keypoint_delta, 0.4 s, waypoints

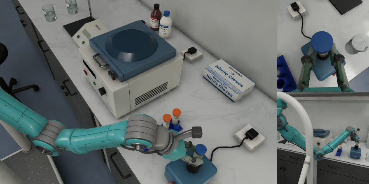R 171 677 317, 73 68 3, 4 0 -100, 27. Camera 1678, -1 76 65, 100 1 0

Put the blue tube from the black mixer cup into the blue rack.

R498461502501500495500500504
